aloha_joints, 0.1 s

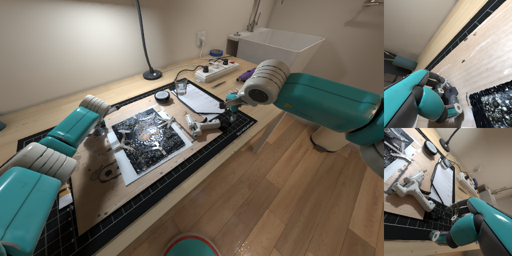R joints 99 38 -87 97 -116 67 -132, 443 -76 122, 0 -1 -100, 96 26 0, 26, tips 10 6 82, 10 56 83, 4 29 49, -6 27 44, -14 26 39. L joints 63 44 -45 51 22 -75 73, 443 395 7, 1 4 -100, -35 -93 -4, 6, tips 11 -17 72, 12 -36 73, 5 -29 45, -6 -26 40, -14 -26 37. Torso joints 254. Camera 136 8 382, 67 7 -74, 10 -100 0
[1.101, 0.760, -0.780, 0.884, 0.377, -1.301, 1.266, 0.09, 0.011, -0.017, 0.072, 0.012, -0.036, 0.073, 0.005, -0.029, 0.045, -0.006, -0.026, 0.040, -0.014, -0.026, 0.037, 1.733, 0.661, -1.524, 1.686, -2.020, 1.173, -2.300, 0.42, 0.010, 0.006, 0.082, 0.010, 0.056, 0.083, 0.004, 0.029, 0.049, -0.006, 0.027, 0.044, -0.014, 0.026, 0.039, 0.254]

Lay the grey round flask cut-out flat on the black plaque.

[1.112, 0.784, -0.770, 0.939, 0.386, -1.353, 1.257, 0.00, 0.012, -0.021, 0.070, 0.013, -0.032, 0.071, 0.005, -0.029, 0.044, -0.006, -0.027, 0.040, -0.014, -0.026, 0.037, 1.735, 0.664, -1.524, 1.692, -2.021, 1.175, -2.296, 0.41, 0.010, 0.006, 0.082, 0.010, 0.056, 0.083, 0.004, 0.029, 0.049, -0.007, 0.027, 0.044, -0.013, 0.026, 0.039, 0.254]
